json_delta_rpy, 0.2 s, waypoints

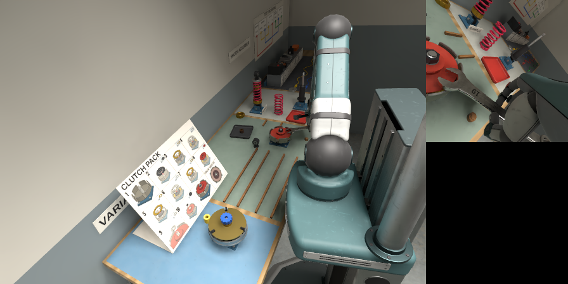R 54 -539 66, -8 -4 -100, 8 -100 3, 6, tips 18 32 106, 19 61 107, 6 45 63. Base. Camera 166 565 809, 27 -76 -59, -96 -24 -13

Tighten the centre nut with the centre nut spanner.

{"arm": {"position": {"x": -2.1, "y": 0.2, "z": -18.1}, "rotation": {"roll": 0.3, "pitch": 0.2, "yaw": 0.2}, "grip": 0.00, "thumb": {"thumb_x": 1.0, "thumb_y": 8.6, "thumb_z": -5.0}, "index": {"index_x": 1.6, "index_y": -10.8, "index_z": -5.8}, "middle": {"middle_x": 0.0, "middle_y": -0.2, "middle_z": 0.5}}}
